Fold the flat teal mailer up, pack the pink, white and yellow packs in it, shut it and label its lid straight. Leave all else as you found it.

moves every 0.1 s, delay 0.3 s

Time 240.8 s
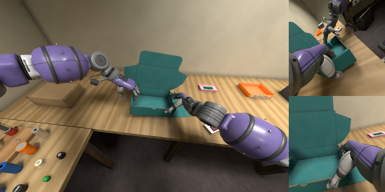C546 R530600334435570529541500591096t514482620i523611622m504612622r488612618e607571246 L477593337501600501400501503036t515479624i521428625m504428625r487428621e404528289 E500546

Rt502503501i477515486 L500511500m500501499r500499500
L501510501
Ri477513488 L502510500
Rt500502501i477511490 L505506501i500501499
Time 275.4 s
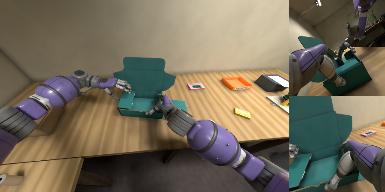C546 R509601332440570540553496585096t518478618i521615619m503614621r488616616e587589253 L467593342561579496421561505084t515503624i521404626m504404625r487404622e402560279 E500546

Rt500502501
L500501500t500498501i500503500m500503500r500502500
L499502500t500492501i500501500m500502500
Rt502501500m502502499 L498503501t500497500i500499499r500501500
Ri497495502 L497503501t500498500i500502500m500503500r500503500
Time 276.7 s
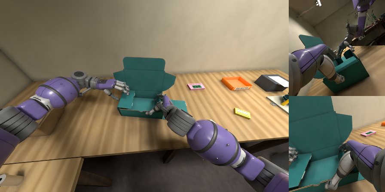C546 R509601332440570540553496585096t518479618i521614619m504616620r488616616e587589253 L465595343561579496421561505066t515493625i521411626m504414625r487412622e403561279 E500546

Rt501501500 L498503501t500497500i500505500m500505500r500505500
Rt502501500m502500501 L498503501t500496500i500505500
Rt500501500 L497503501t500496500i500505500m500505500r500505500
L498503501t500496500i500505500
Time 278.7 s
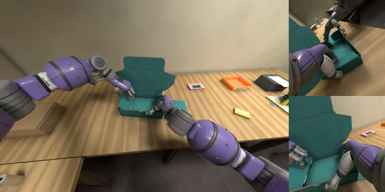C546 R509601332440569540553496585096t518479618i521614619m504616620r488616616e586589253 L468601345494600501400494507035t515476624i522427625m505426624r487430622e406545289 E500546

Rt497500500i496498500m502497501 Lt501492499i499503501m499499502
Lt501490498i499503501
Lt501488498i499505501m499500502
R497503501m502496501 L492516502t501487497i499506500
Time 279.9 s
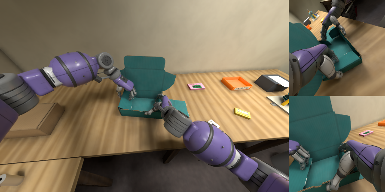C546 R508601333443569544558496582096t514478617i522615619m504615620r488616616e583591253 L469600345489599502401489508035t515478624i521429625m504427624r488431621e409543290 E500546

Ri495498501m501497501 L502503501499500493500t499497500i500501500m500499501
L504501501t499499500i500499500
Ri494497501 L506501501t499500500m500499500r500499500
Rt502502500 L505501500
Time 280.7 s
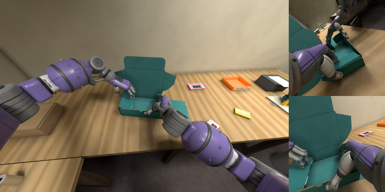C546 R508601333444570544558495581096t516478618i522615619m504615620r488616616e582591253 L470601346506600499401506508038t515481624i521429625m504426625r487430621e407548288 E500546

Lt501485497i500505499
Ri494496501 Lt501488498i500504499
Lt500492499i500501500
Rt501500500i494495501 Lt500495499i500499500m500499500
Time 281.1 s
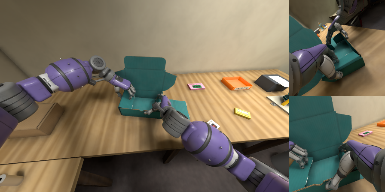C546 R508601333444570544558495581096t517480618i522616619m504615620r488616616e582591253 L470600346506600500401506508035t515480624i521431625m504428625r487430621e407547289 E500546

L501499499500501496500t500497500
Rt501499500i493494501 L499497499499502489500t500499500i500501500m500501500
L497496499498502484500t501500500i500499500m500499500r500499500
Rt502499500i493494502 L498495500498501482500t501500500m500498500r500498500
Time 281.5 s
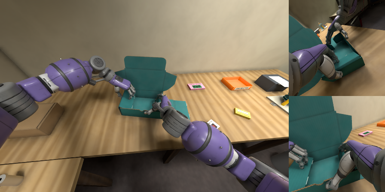C546 R508601333444570544558495581096t517480618i522616618m504615620r488616616e582591253 L470600346507600500401507508035t515479624i521432625m504428625r487430621e407547289 E500546

Rt503499500 L499496500498500484500t501501500i500497500m500497500r500497500
Rt503499500m502499500 L501497500499500489500t500501499i500497500m500497500r500497500
L502498500499500493500t500504499i500492500m500495500r500492500
L503499501i500493500
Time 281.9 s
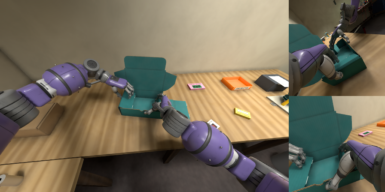C546 R508601333444570544558495581096t517479618i521616618m504614620r488616616e582591253 L470599345528596497404528510039t515482625i521431625m504426625r487429621e406551286 E500546

Rm502499501 L504500502i500494500
L503500501t501500500
Ri493493503 L502500501
Rm502500501 L502500500t500497501
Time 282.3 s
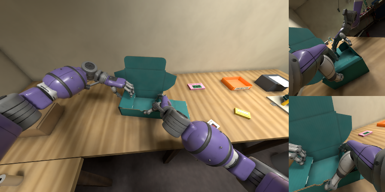C546 R508601333444570544558495581096t519478617i521616618m504615620r488616616e582591253 L471598345536593496407536509051t515488624i521423625m504421625r487421621e406554285 E500546

Lt500496501
Lt500494501
Rm503500500 Lt500493500
Lt500492500
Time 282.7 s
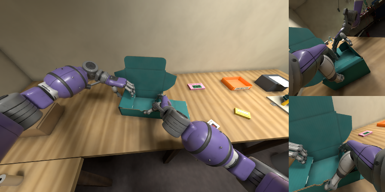C546 R508601333444570545558495581096t519478617i521616619m504615620r488616616e582591253 L472597346536593496407536509055t515491624i521421625m504421625r487421621e407554286 E500546

Rt501501501
Ri493492502 Lt500491499
L502501500500501501500
L503500501500501503500t499491499
Rm503501500 L504500500501500504500t499491499
L504501500501500504500t500490499
Rt500502500i494492502 L504501500501500505500
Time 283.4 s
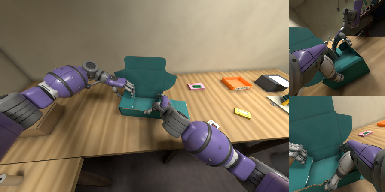C546 R508601333444570545558495581096t519477618i521615619m504615620r488616616e583591253 L472598346534594496407535510053t515489624i521421625m504421625r487421621e407554286 E500546

Lt501490500
Rt501502500 L503500500500500502500
Rt500501500m504499501
hold
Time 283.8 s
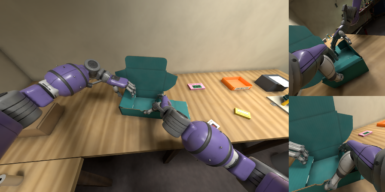C546 R508601333444570545558495581096t519478618i521615619m504616620r488616616e583591253 L473598346528596497405528510051t515487624i521421625m504421625r487421621e407552287 E500546

hold
R499504500
Lt501491499
R499504501
R499504501i493493502
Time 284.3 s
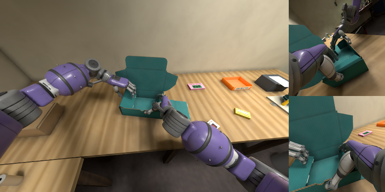C546 R508601333444570544558495581096t518479618i521615619m504616620r488616616e582591253 L473598346527596497404527510050t515486625i521421625m504421625r487421621e407552287 E500546

Rm504499501
R499504500t501500500m504499501
Ri493494502
Rt501499500
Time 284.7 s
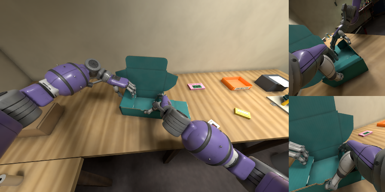C546 R508601333444570544558495581096t518479618i521614619m504616620r488616616e582591253 L473598346527596497404527510050t515486624i521421625m504421625r487421621e407552287 E500546

hold
R500504500498499502500
R501504500498498502500i492495502
R502503500498497501500t502500500 Lt501493499
R502503501
R501503501498498501500i492495501 L501500500
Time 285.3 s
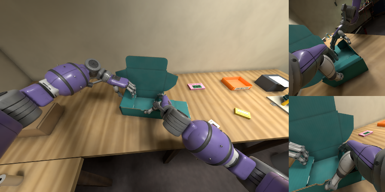C546 R509601334443569544558496582096t518478618i521614619m504615620r488616616e583591253 L473598346527596497404527510049t515485624i521421625m504421625r487421621e407552287 E500546

R501503501498498501500t500500501i492496501m505499500 Lt500495499
Lt500496500
Rt501501500i492496500 Lt500497500
Rt500501500i492498500 Lt500498500
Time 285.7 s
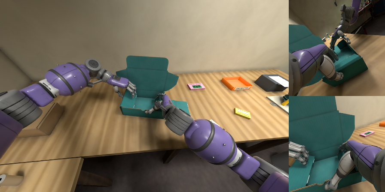C546 R509601334442570542555496583096t519478617i521614620m504615621r488616616e585590253 L473598346527596497404527510047t516483624i521421625m504421625r487421621e407552287 E500546

Ri492497500m504500500
Rt501502501 Lt500498500
Ri492497500m504500500 Lt500499500
hold
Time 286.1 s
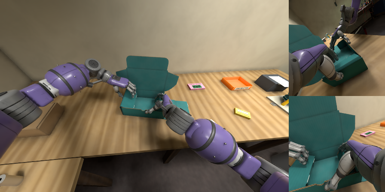C546 R509601334441570541555496584096t518477618i521614620m504615620r488616616e585589253 L473598346527596497404527510048t515484624i521421625m504421625r487421621e407552287 E500546

Ri492497499 Lt499499500
Lt499499500
Rt500502500 Lt499500500
hold
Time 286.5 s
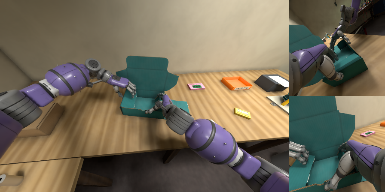C546 R509601334441570541554496584096t518478618i521614619m504615620r488616616e585589253 L473598346527596497404527510048t515484624i521421625m504421625r487421621e407552287 E500546

Rt501502500i492496501m504501501
R500502500 L500501500
L500502500t501500500
R500501500i492497501 L500502501
R500500500 L500502501
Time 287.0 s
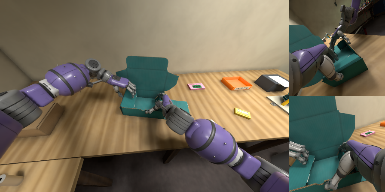C546 R509601334441570541555496584096t519479618i521614618m504615620r488616616e585589253 L473598346527596497404527510049t515485624i521421625m504421625r487421621e407552287 E500546

Ri492498501 L500502500
R500500500 L501502500
Rt501500500m505502500 L501502500
Ri493498500 L502502500
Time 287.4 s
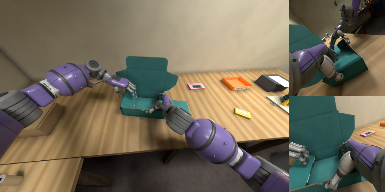C546 R509601334441570541555497584096t519480618i521614619m504615620r488616616e585589253 L473598346527596497404527510050t515486624i521421625m504421625r487421621e407552287 E500546

L502503500
Rt501499500i493499499 L503503500
Lt500499500
Rm506501500 L503502499
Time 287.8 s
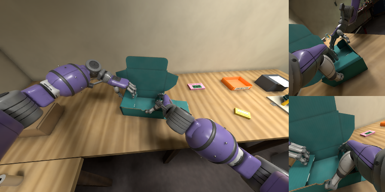C546 R509600334441570541555497584096t519480618i520614620m503615620r488616616e585589253 L473599346527596497404527510050t515486624i521421625m504421625r487421621e408553287 E500546

Ri494498500
Lt500497500
Rt501499501i494498500
Lt500496500
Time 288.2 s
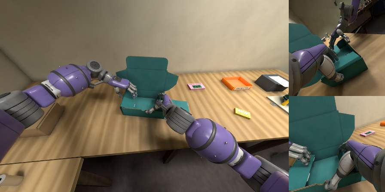C546 R509600334441570541555497584096t519479618i520615619m503616620r488616616e585589253 L474600346527596497404527510052t515488624i521421625m504421625r487421621e408553287 E500546

hold
Rt499501500 Lt500495500
R500500500500499500500t498501500
R500500501500498500500m507500500 Lt501495500
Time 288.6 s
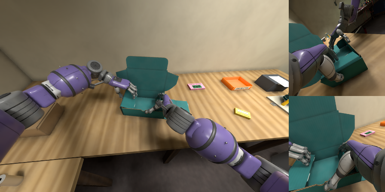C546 R510600334441570540555497584096t519477618i521615619m503616620r488616616e585589253 L474600345527596497404527510052t515488624i521421625m504421625r487421621e408553287 E500546

R501500501500497500500
R501500502501497500500t500501500m507499500
R502499501501497500500i495497501 Lt501496499
R501499501 L500501500
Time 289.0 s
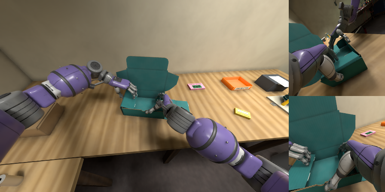C546 R510600334441570539553497585096t518477618i520616618m504617620r488616616e586589253 L474600345527596497404527510051t515487624i521421625m504421625r487421621e408553287 E500546

R502500501500498500500t501502500i497497501m503500500
Rt499502500i501500500m499500500 L501501501t500499500
Rt498501500i502501500m498500500 L501501500
Ri502501500m498500500 L502502500t499500501e501497501
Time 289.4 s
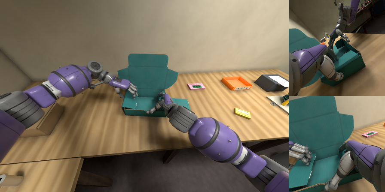C546 R510600334439570538550497586096t518477618i518614619m508615620r488616616e588588253 L474600345527596497404527510048t516484624i521421625m504420625r487421621e408553287 E500546

Rt498500500m498500500 Lt499501501m500500501
Ri501500500 L502502500
hold
Lt500501500
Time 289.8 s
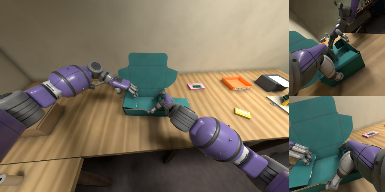C546 R510600334439570538550496587096t516479618i520615619m505615620r488616616e588587253 L475601345527596497404527510048t515484624i521421625m504420625r487421621e408553287 E500546

Lm500501500
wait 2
L500501500
L500502500
L500503500
Rt500498500i500502499m500503499r500502499 L500503500
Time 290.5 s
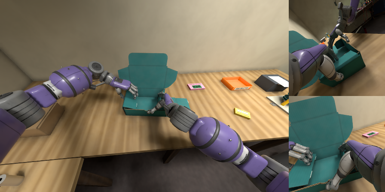C546 R510600334439570538550497587096t515479618i521615619m504615620r488616616e588587253 L475601345527596497404527510050t515486625i521421625m504420626r487421621e409553287 E500546

R500499500500501500500t500498499m500503498
R501499501500502499500t500498499i500503498m500504497r500503498
R503499502500502499500t498498498r500503498 Lm499501500
R506499502501501498500t499497498i500502498e504496502
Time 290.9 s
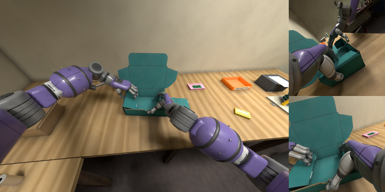C546 R510600334439570538550497587096t515478618i521616618m504616620r488617616e588587253 L475602345527596497404528510050t515486625i521421625m504420625r487421621e409553287 E500546

R508500502t500497498i500503498m500502499r500502498
R509500503502499499500t501497498i500503498m500502498r500502498
R510500504502497499500i500503498m500503498r500503498
R510501504502495499500t500498498i500502498r500503498 Lm501501500
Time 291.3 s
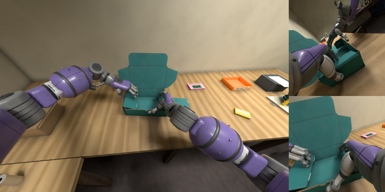C546 R512600335441571539552495586096t514475615i521618616m504619617r488620614e588587254 L475602345527596497404528510050t515486625i521421625m503421625r487421621e409553287 E500546

R510501504501494500500t500498499
R511501504500493500500i500501499m500501499
R511501504500492500500t501497498 Lm500501499
R510502503500492500500t500498499
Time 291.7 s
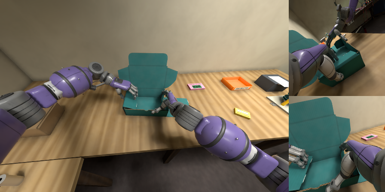C546 R516600336440570538547492588096t514474614i521622614m504622615r487623611e593584253 L475602345527596497404528510050t515486625i521421625m504420625r487421621e409553287 E500546

R507501502
Li500500501
hold
hold
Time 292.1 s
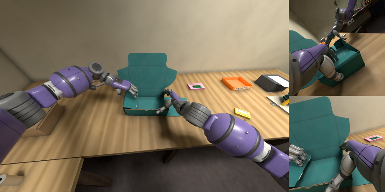C546 R520601337437570532538492592096t516469612i521622613m504623614r487624611e599579251 L475602345527596497404527510050t515486625i521421625m504421625r487421621e409553287 E500546

R497501501499503500500 L500500501500496499500
R494502501499507501500t499501500 L500499502500492498500m500500501
R491503501499510501500 L499498502500493496500
R491503501499511500500 L498497501500497495500
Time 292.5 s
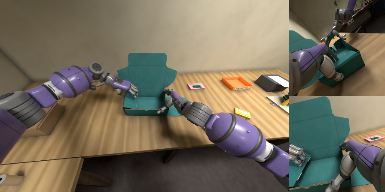C546 R520601337437571532538493592096t515469612i521622613m504623614r487624611e600578251 L475602345527596497404527510050t515486625i521421626m504421625r487421621e409553287 E500546

R492503501500509500500e483513505 L499497500500499496500
R494503501500507500500t501502502i499498501r500496503 L500497500500500497500
R496503500500505500500t501505503i499496502m500498501r500495504 L501497500500500498500t501498500
R497503500500503500500 L501498500500500498500
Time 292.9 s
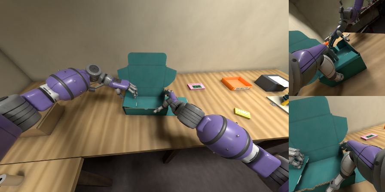C546 R518601338441571539550494586096t514469612i522623613m504624614r487624611e594583252 L475601346533595499406533502052t515487625i521421626m504421626r487421621e406555285 E500546

Rt501504502r500497502 L501500500500500497500t501496499
L501501500
L502502500499500498500
Rt500502501i498497502m500499501 L502501500499500498500
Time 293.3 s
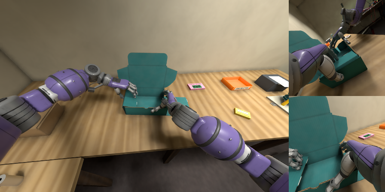C546 R516602338443570543555493583096t515473614i523622613m504622615r488619615e590586253 L475600346536593500407536502052t515488625i521421626m504421626r487421621e406555284 E500546

Rt500502502i498496503m500498502r500498501 L502502500500500497500t500497500
Rt500501501 L502501501t500497500
Rm500498501r500498501 L502501501500500498500
Rr500498501 L502502501t500497500
